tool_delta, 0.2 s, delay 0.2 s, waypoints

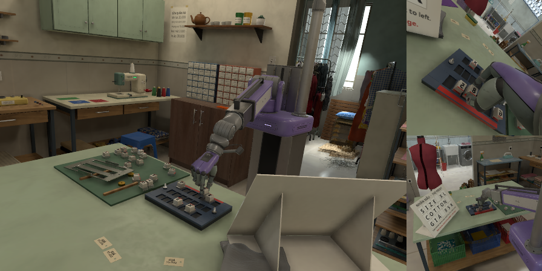R 42 462 926, 0 100 0, -63 0 -78, 3, tips 16 31 122, 16 65 123, 7 33 76, -8 29 69, -17 31 61. Base. Camera 518, 2 27 96, 100 -8 0

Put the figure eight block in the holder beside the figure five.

R500500510500500498497t500506499i501494499m500500500r500500498l500500501 B499500500
